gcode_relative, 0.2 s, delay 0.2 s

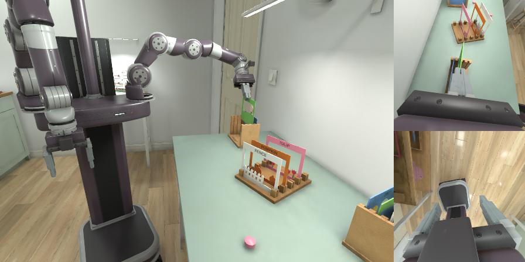R 328 -120 879, 0 0 -100, 0 -100 0, 94. L 297 643 1024, 63 -25 -73, -37 -93 0, 1. Base. Camera 1014 -74 1212, -80 48 -35, 51 86 0

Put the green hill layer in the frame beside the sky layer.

T2 G91 G1 X-0.1 Y0.6 Z-31.2 A-0.2 B-0.3 C-0.1 S0.0
